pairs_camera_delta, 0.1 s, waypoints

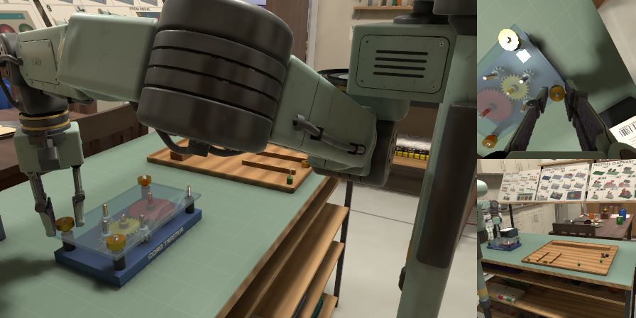R -277 93 595, 0 93 37, -91 15 -38, 29. Base. Camera 384, 0 -93 -36

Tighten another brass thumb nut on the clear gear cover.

position x=+0 y=+0 z=+0 rotation rx=+0.0 ry=+0.3 rz=+0.2 grip=-9 | base forward=+0 left=+0 turn_left=+0.0
